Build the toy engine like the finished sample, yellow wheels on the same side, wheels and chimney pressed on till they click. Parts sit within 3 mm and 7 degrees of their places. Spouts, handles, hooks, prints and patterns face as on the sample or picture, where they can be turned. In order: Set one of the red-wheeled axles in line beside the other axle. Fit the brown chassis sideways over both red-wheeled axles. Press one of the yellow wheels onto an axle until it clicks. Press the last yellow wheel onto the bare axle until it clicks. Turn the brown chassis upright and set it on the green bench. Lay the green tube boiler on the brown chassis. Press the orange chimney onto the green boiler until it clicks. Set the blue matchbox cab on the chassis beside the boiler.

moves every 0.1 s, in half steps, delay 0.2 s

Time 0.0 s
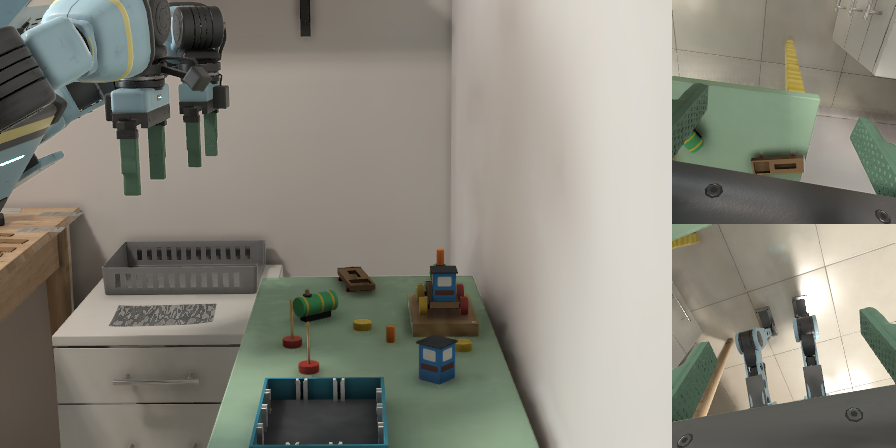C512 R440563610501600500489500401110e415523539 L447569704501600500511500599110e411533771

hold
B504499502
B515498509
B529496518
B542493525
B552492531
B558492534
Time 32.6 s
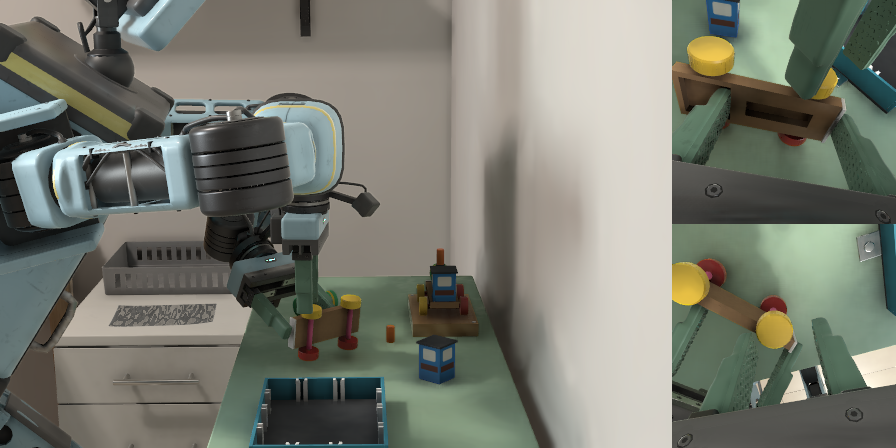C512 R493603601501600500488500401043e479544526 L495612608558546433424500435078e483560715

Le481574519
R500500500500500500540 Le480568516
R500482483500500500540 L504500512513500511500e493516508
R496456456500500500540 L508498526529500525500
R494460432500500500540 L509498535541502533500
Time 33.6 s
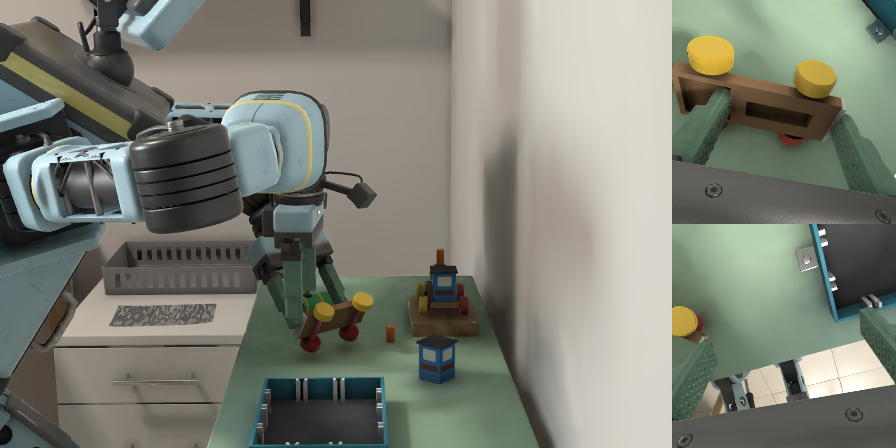C512 R491599583501600500488500401110e465546510 L498612619535585460423502436078e483554717

L506506549548500540500
L506504549548500540500
L504508550548502540500
R500500500 L505512548548502538500e503500431
L504524537540500531500e499506441
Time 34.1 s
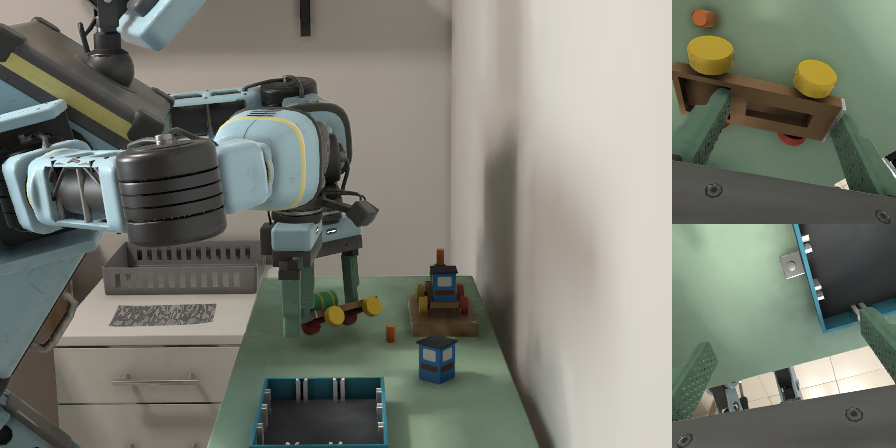C512 R491602582501600500488500401110e464547510 L499613631504600498423502436078e484549708

L502534524527500520500e499514453
L501532515515500512500e498516474
Le501514492
hold
L500502500
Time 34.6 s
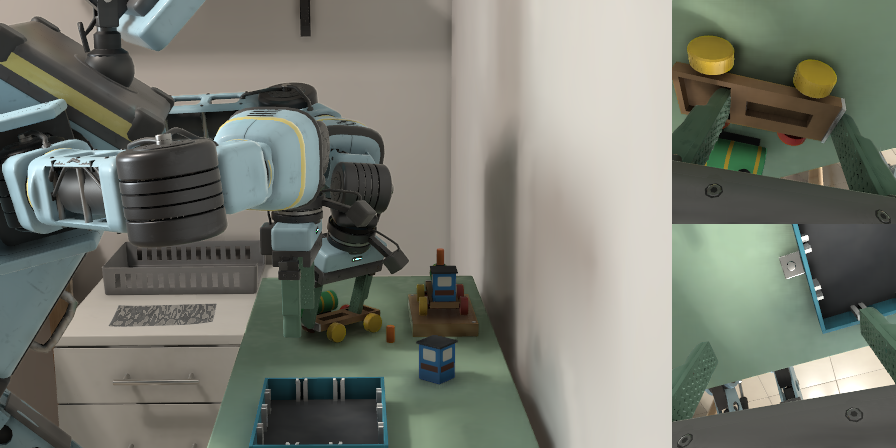C512 R491602582501600500488500401110e464547510 L500619639480594528422502437078e484552695

hold
hold
hold
L499502502498500499500
L499504502498500499517
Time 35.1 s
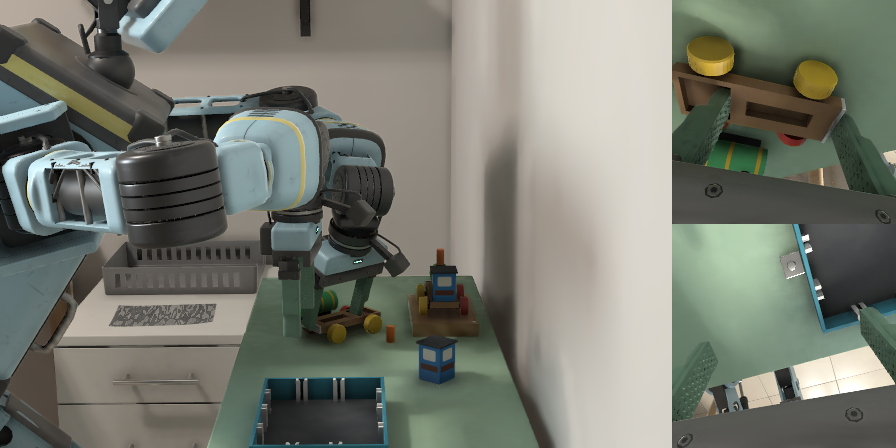C512 R491602582501600500488500401110e464547510 L500620639480594528422502437078e484553695

L499504502498500499500
L500504500
hold
hold
hold
